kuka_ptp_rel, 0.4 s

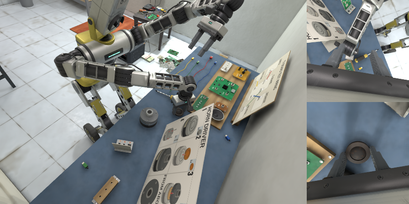R joints 101 -22 -118 34 -57 82 73, 514 113 799, 0 0 -100, -39 -92 0, 54. L joints 132 25 -106 43 -29 110 100, 476 150 1153, -10 -55 -83, -91 38 -14, 60. Torso joints 238. Base. Camera 749 -440 1538, -39 51 -77, 71 69 10

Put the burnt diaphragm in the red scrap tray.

R: PTP_REL {A1 2.21, A2 0.30, A3 1.16, A4 0.06, A5 0.64, A6 1.95, A7 -0.09}
R: GRIP(50.7)
L: PTP_REL {A1 0.06, A2 0.06, A3 0.01, A4 0.14, A5 0.01, A6 -0.05, A7 0.06}
